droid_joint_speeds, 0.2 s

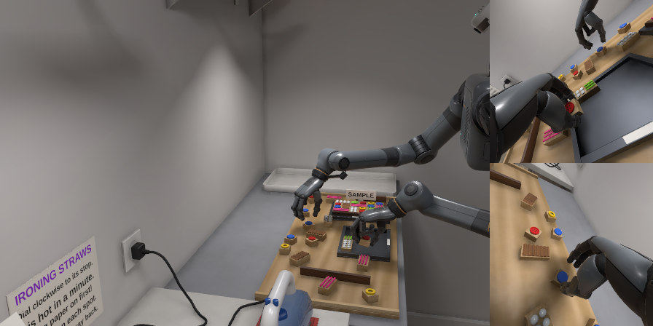R joints 28 27 -38 86 42 -56 -6, 616 -88 71, 0 -1 -100, 72 69 -1, 43, tips 17 17 123, 26 76 125, 6 76 124, -13 40 67. L joints -24 13 -47 115 -47 -57 57, 396 68 65, 21 3 -98, -97 -6 -22, 27, tips 16 -26 123, 26 -69 124, 6 -70 124, -14 -42 56. Torso joints 775. Base. Camera 280 1515 709, 33 -91 -26, -94 -33 -3

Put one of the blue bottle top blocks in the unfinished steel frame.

[-0.05, -0.08, -0.07, -0.21, -0.04, 0.21, -0.09, 0.55, 0.000, 0.000, 0.000, 0.000, 0.000, 0.000, 0.000, 0.000, 0.000, 0.000, 0.000, 0.000, 0.00, 0.01, 0.05, -0.19, -0.05, 0.11, 0.12, 0.87, 0.000, 0.000, 0.000, 0.000, 0.000, 0.000, 0.000, 0.000, 0.000, 0.000, 0.000, 0.000, 0.000, 0.000, 0.000, 0.00]
